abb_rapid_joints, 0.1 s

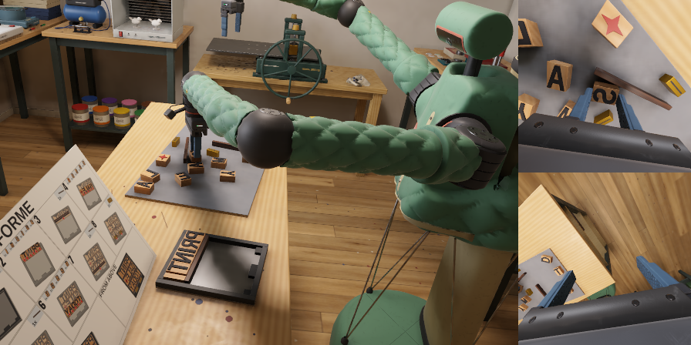R joints 123 52 -110 76 -72 101 -145, 857 -500 300, 0 0 -100, -22 -98 0, 110. L joints 102 32 -102 95 99 -83 90, 820 82 40, 0 0 -100, 48 -88 0, 44. Torso joints 528. Base. Camera 456 1272 652, 11 -87 -48, -98 -17 8
T_ROB_R: MoveAbsJ [123.4,51.9,-110.0,75.6,-72.5,101.3,-145.3], vmax, fine, tool0;
T_ROB_R: g_MoveTo 110.0;
T_ROB_L: MoveAbsJ [102.0,32.4,-102.4,95.2,99.2,-83.0,90.0], vmax, fine, tool0;
T_ROB_L: g_MoveTo 43.7;
Set_torso [527.6];
Set_base [0.0,0.0,0.0];

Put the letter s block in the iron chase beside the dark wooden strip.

T_ROB_L: MoveAbsJ [102.0,32.3,-102.3,95.0,99.3,-83.1,90.0], vmax, fine, tool0;
T_ROB_L: g_MoveTo 37.6;
